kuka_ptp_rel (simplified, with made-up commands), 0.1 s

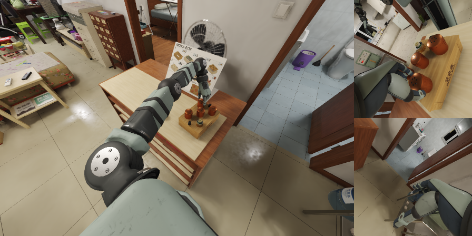R joints 157 1 -82 118 -67 -21 -30, 345 -460 288, 1 -1 -100, 100 -4 1, 81, tips 13 -10 103, 18 89 104, 3 90 105, -11 90 102. L joints 96 23 29 21 -14 -100 -113, 586 293 120, 1 0 -100, 42 91 0, 27, tips 11 -12 104, 12 -66 105, 6 -38 52, -9 -36 47. Torso joints 710. Base. Head 43 52. Camera 110 51 616, 45 42 -79, 68 -73 0

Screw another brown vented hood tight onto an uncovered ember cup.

L: PTP_REL {A1 0.60, A2 0.26, A3 -0.38, A4 1.08, A5 -0.54, A6 0.73, A7 0.66}
L: GRIP(27.7)
L: SET_index({index_x -0.2, index_y -1.3, index_z 0.1})
